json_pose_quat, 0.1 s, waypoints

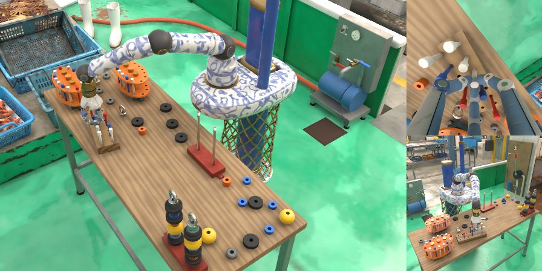R 637 -148 108, 0 0 -100, 30 -95 0, 9, tips 0 -12 145, 11 6 146, -11 6 146. Base. Camera 1098 1300 1326, -44 -60 -67, -82 58 1
{"arm": {"position": [0.637, -0.148, 0.108], "rotation": [0.001, 0.988, 0.152, 0.001], "gripper": 0.009, "thumb": [0.000, -0.012, 0.145], "index": [0.011, 0.006, 0.146], "middle": [-0.011, 0.006, 0.146]}, "base": [0.000, 0.000, 0.000]}

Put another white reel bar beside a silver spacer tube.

{"arm": {"position": [0.637, -0.148, 0.168], "gripper": 0.021, "thumb": [0.000, 0.012, 0.130], "index": [-0.019, -0.011, 0.121], "middle": [0.020, -0.011, 0.120]}}
